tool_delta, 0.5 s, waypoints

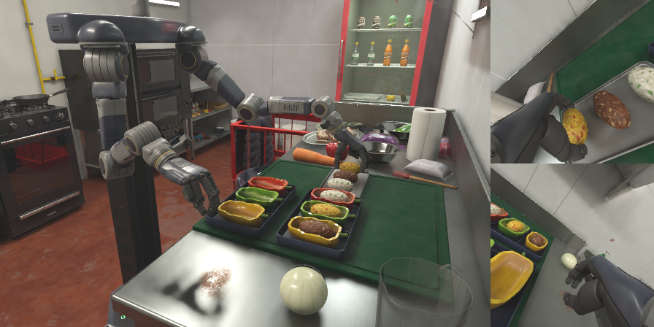R -90 360 671, 33 91 -24, 74 -41 -54, 14, tips 15 32 124, 24 62 125, 6 61 125, -10 40 66, -21 39 60. L 372 420 1093, 0 100 0, -93 0 38, 69, tips 15 -6 124, 24 -90 125, 6 -89 125, -10 -42 58, -22 -41 53. Base. Camera 1350, 0 35 94, 100 1 0

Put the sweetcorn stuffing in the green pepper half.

R391556524493492515501t500500500i500500500m500500499r500500500l500500500 L536524439500500500484t501493500i500504500m500503500r500500500l500500500 B500500500
